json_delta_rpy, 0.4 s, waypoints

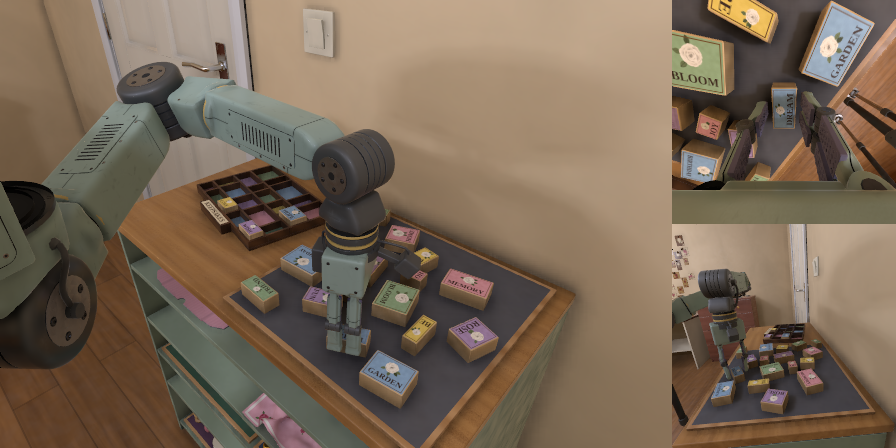R 498 -226 45, 0 0 -100, -97 -24 0, 41. Base. Camera 107 -429 494, 73 42 -53, 50 -87 0

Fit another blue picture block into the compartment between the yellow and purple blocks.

{"arm": {"position": {"x": -0.1, "y": 0.0, "z": -0.2}, "rotation": {"roll": -0.3, "pitch": -0.4, "yaw": -0.7}, "grip": 0.16}, "base": {"forward": -0.5, "left": -0.2, "turn_left": 0.0}}
